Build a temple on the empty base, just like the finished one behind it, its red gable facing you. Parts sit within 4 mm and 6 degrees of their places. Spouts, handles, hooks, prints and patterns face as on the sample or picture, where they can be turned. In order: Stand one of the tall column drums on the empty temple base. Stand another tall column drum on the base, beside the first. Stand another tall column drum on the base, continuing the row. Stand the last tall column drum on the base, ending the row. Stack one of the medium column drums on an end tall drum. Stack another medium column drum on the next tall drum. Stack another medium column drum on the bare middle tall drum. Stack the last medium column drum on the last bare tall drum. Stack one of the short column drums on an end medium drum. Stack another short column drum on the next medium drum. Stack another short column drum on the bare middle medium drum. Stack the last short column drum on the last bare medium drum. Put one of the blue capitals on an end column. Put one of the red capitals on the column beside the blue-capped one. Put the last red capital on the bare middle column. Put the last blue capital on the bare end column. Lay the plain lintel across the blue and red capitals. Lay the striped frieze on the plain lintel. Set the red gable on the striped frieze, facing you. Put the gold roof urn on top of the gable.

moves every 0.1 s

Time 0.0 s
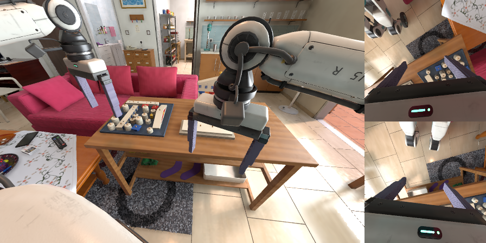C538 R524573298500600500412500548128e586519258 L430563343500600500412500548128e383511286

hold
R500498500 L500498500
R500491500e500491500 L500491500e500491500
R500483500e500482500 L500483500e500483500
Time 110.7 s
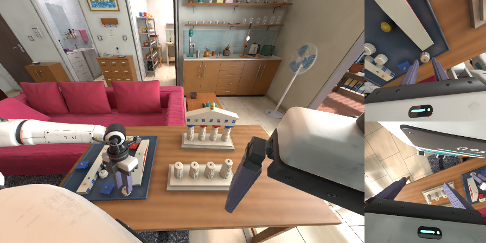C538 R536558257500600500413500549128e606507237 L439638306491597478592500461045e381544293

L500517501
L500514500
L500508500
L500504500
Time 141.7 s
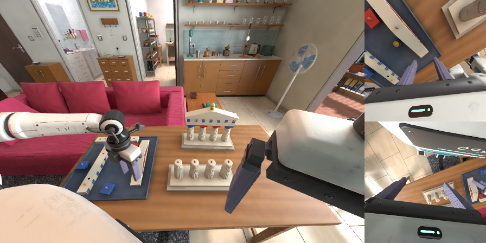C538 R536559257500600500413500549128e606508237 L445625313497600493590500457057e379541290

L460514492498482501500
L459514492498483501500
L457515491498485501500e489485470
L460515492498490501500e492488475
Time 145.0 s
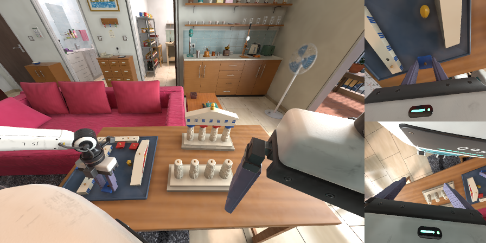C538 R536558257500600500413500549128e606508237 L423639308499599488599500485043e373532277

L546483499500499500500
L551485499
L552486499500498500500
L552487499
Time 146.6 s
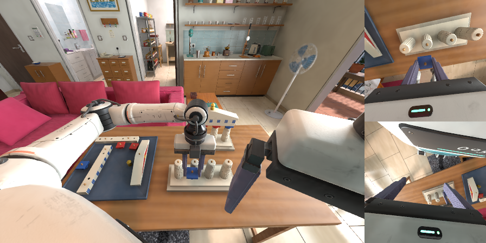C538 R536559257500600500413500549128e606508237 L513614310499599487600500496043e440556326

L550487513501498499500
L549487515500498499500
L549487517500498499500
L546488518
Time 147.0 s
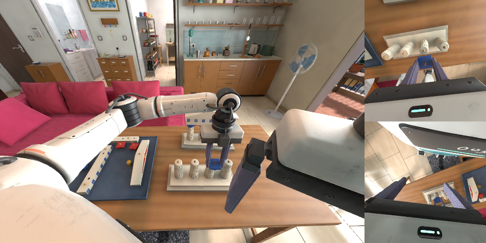C538 R536558257500600500413500549128e606508237 L535608316499599487600500499043e461551325

L542490518
L533496516
L521503511
L511507507
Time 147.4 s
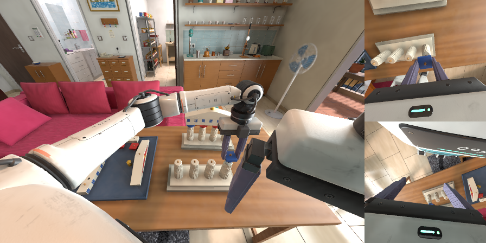C538 R536559257500600500413500549128e606508237 L550606322500599487600500499043e476548321

L504507503
L500505501501499500500
hold
L499501500500500500500
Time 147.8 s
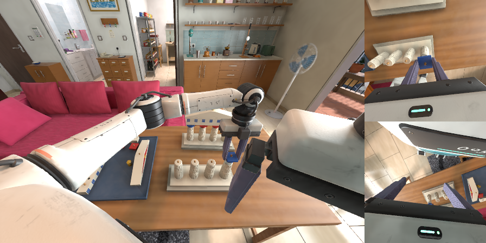C538 R536559257500600500413500549128e606508237 L551608323500599488600500500043e477549320

hold
L500500500
hold
hold
L500503500
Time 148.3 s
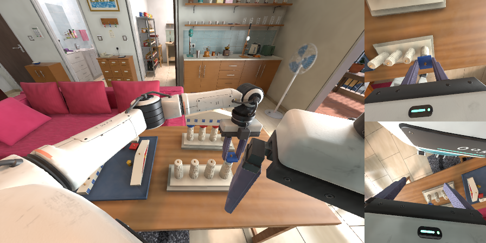C538 R536559257500600500413500549128e606508237 L551608323500599488600500500043e477549320

L500506500
L499508500
L499507501
L500507501
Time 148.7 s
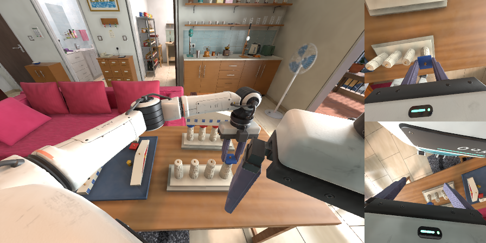C538 R536559257500600500413500549128e606508237 L551611323500599488600500500043e476550320

L500506500
hold
hold
L500501500500500500510
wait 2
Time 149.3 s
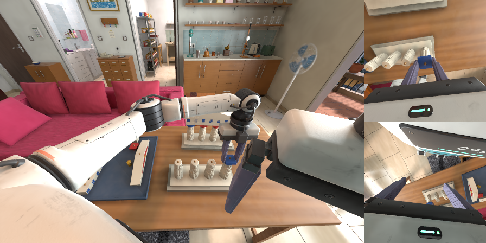C538 R536559257500600500413500549128e606508237 L551612323500599488600500500043e476551320

hold
hold
hold
L500499500
L500494500
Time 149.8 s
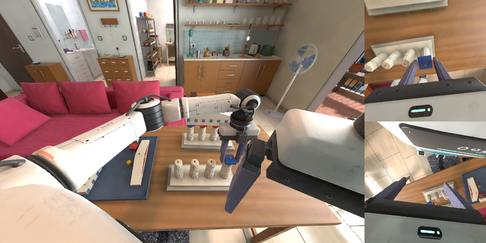C538 R536559257500600500413500549128e606508237 L551612323500599488600500500053e476551320

L500487500500500500503
L499477500
L497470501
L487474504
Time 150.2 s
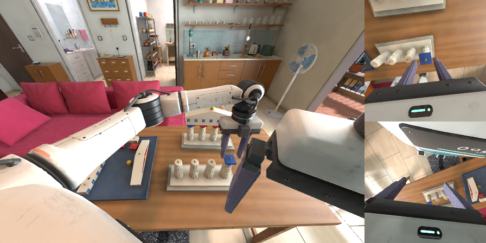C538 R536559257500600500413500549128e606508237 L550603324500599488600500500056e476547321

L475483508
L462494513
L454503516
L450510516500499501500
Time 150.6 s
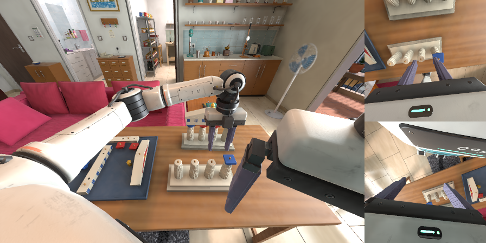C538 R536559257500600500413500549128e606508237 L535600329501599489600499500056e461546326

L450513516501499501500
L450514517
L450514517501499501500
L451514517501498500500
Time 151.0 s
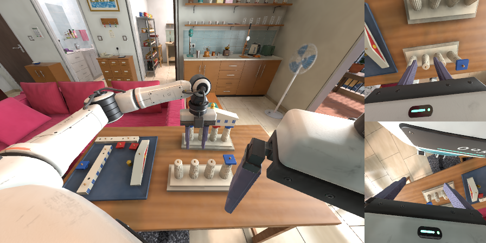C538 R536559257500600500413500549128e606508236 L512605336500600490600500502056e440549327

L451514516501498500500
L450514517502499501500
L450514517502499501500
L450514516
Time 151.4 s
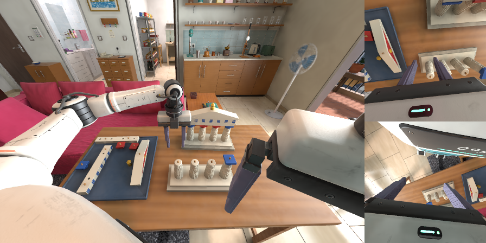C538 R536559257500600500413500549128e606508237 L490612343500600493600500504056e420551322

L451514517501499500500
L450514517502498500500
L450513517502498501500
L451513517
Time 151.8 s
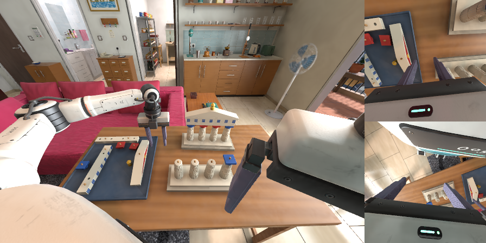C538 R536558257500600500413500549128e606508237 L468618351501600495600500506056e404551315

L451514517501499500500
L450514517502498500500
L450514516502498501500
L451514517502499501500
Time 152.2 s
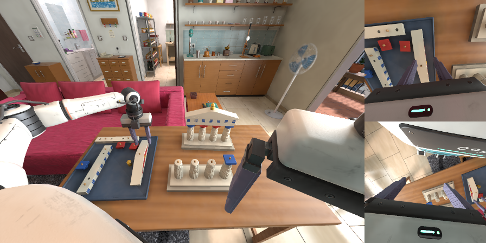C538 R536558257500600500413500549128e606508237 L446624358500600497600500508056e394549307

L451514517502499500500
L450513516502498500500
L450513516
L452514516
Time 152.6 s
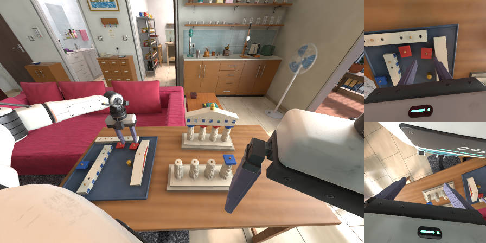C538 R536558257500600500413500549128e606508237 L424630366501600499599499510056e389548302

L455514515
L464512512501500501500
L475511508
L487509505
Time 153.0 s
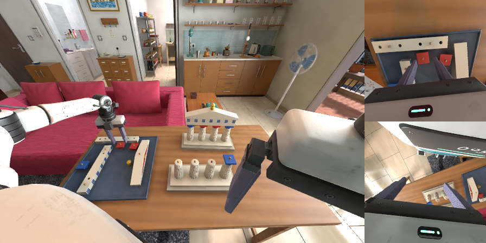C538 R536558257500600500413500549128e606508237 L408636371500600499599500510056e388549302

L496506502
L500503500
hold
L500500500
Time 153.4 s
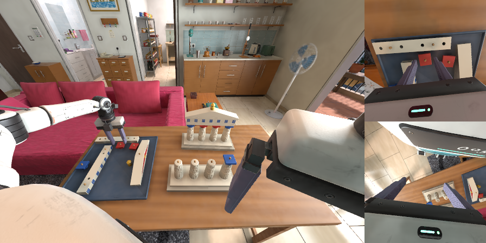C538 R536559257500600500413500549128e606508237 L407638371500600500599500510056e389549302

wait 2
L500504501
L500508501500499500500
L500513500
L501515500
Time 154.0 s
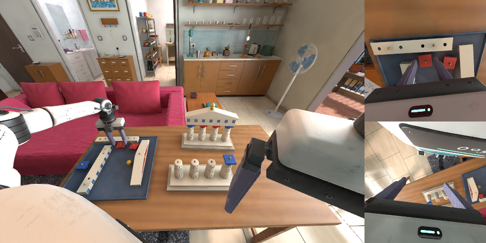C538 R536559257500600500413500549128e606508237 L407641372500600500599500511056e389551302

L500512500
L500507500e502499502
L500503500
hold
